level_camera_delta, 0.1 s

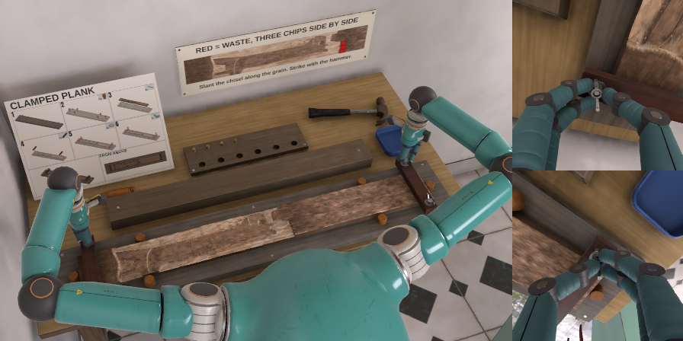R 445 1311 1142, 1 100 -1, 58 0 82, 0, tips 0 -6 142, 12 9 147, -12 12 147. L -444 1316 862, 0 100 -2, 53 -2 -85, 7, tips 0 13 146, 12 -13 146, -12 -9 146. Base. Camera 1376, 0 77 64, 100 0 0

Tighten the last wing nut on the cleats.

R502502499499500499511t500490501i500506499m500507499 L501501501500500500509t500505499i500493500m500493500 B500500500
